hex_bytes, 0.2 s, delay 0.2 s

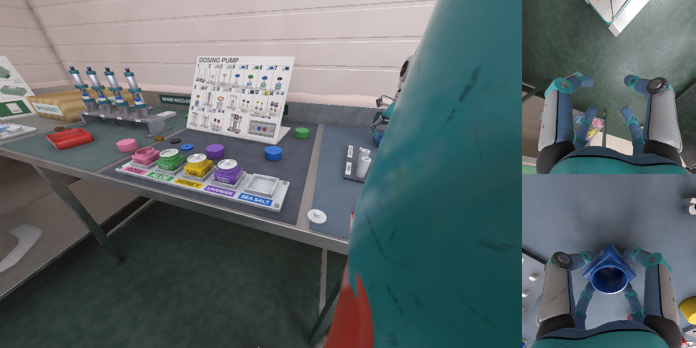R 443 247 571, 0 100 1, 86 0 -51, 54, tips 0 -34 123, 34 0 123, 0 34 123, -35 0 123. L -336 134 -115, -1 100 0, 81 1 -59, 59, tips 0 36 123, 36 0 123, 0 -36 123, -36 0 123. Base. Head -54 34. Camera 271, 0 57 82, 100 0 0

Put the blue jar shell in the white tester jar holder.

7FC8017B87F9802832B5E8007CC8038068007FB80082780180F80080080080080080080080086D800800800800800800800800800800800800800800800800800
